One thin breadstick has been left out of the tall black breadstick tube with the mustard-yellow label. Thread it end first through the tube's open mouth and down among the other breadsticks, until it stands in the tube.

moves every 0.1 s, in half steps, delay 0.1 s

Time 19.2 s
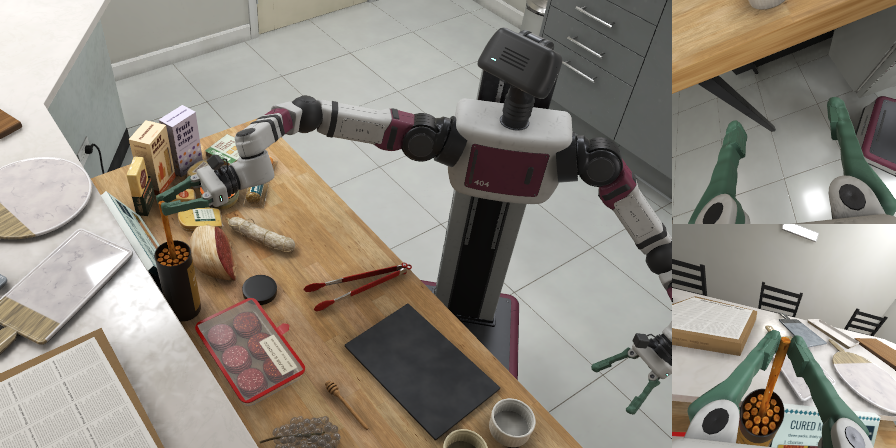C545 R414751515414504449449500586012e486752598 L658837462431565469457497590100e705809537

R500548500e500542502 L500548500e498544502
R500548500e500542502 L500548500e498544502
R500542500e500540500 L500542500e500540500
R500538500e500538500 L500538500e500538500
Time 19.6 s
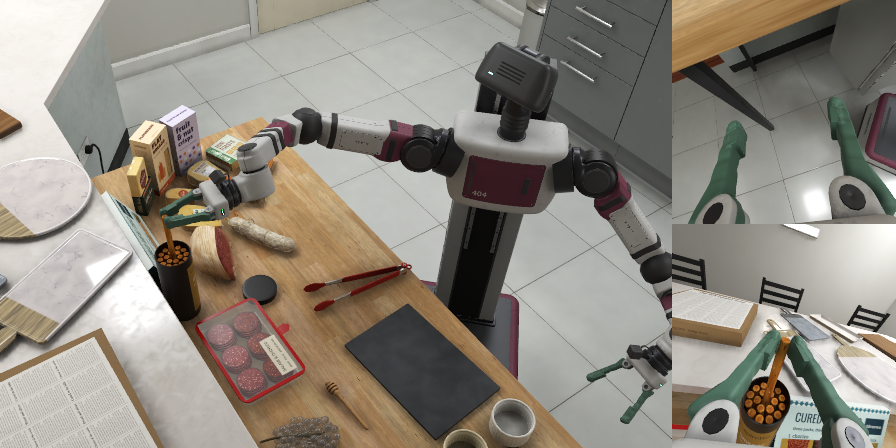C545 R414762515414504449449500586012e486760598 L658848462430565469457497590100e704818538

R500536500e500536500 L500536500e502538500
R500536500e500536500 L500536500e502538500
R500536500e500536500 L502536500e502538500
R500536500e500536500 L502536500e502538500
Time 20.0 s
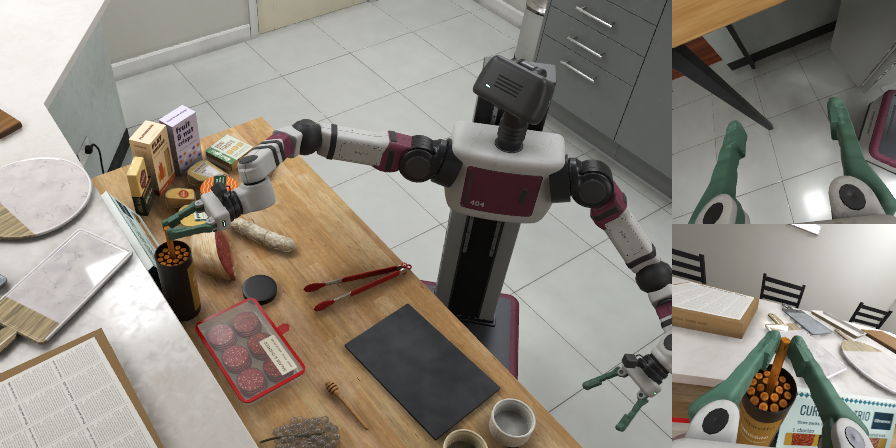C545 R414770515414504449449500586012e486769598 L658856462430565469457497590100e704827538

R500536500e500536500 L500538500e500538500
R500534500e500534500 L500534500e500536500
R500534500e500534500 L500534500e502536500
R500534500e500534500 L500534500e502536500
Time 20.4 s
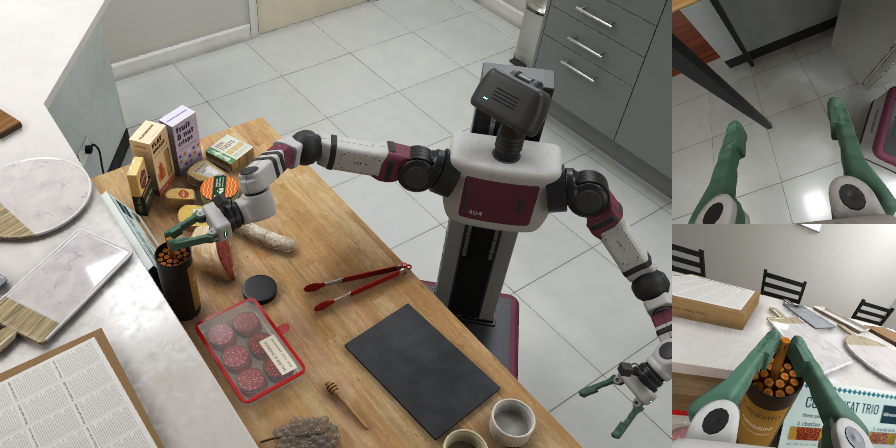C545 R414778515414504449449500586012e486777598 L658864462430565469457497590100e704835538

R500526500e502532500 L500526500e504534498
R500514500e502522500 L500514500e504522498
Re502508500 Le502508498
hold
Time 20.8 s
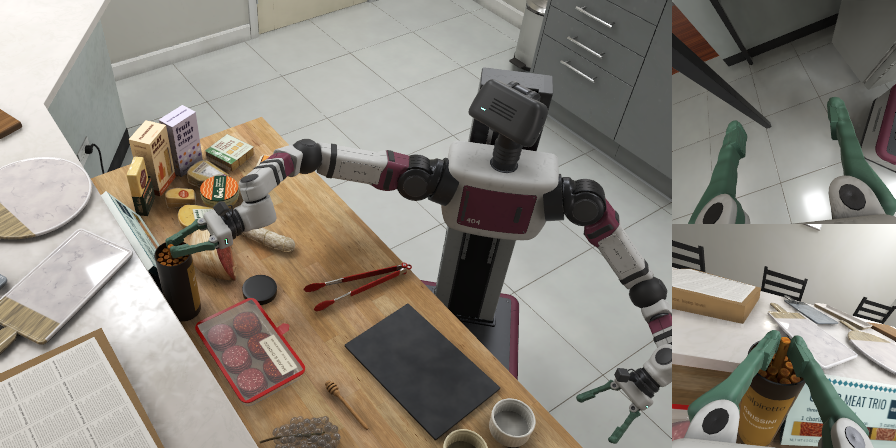C545 R414783515414504449449500586012e486784598 L658869462431565469457497590100e705842537

hold
hold
R500502500500498500511
hold
